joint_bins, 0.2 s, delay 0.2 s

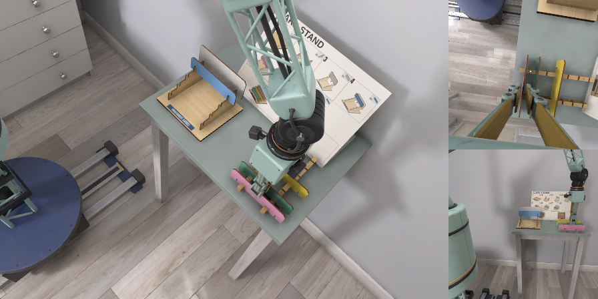R joints 55 58 90 0 32 35, 523 -704 83, 0 0 -100, 100 0 0, 14. Torso joints 262. Base. Camera 86 -821 947, 44 26 -86, 69 -71 14

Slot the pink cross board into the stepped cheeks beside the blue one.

128 129 128 128 127 128 20 128 128 128 128
